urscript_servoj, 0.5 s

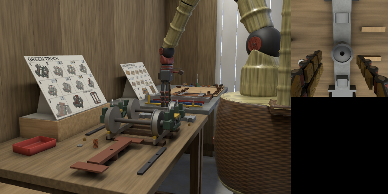R joints 34 22 34 88 1 36 -37, 504 -320 94, -1 1 -100, 5 -100 -1, 68. Torso joints 259. Base. Camera 62 1103 364, 37 -92 -16, -93 -37 -1
servoj([0.5988, 0.3882, 0.5983, 1.5300, 0.0107, 0.6340, -0.6527])
rq_move(123)
set_torso([0.259])
set_base([0.000, 0.000, 0.0000])

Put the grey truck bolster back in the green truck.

servoj([0.6039, 0.4119, 0.6027, 1.5111, -0.0031, 0.6131, -0.6069])
set_base([0.000, 0.000, 0.0001])
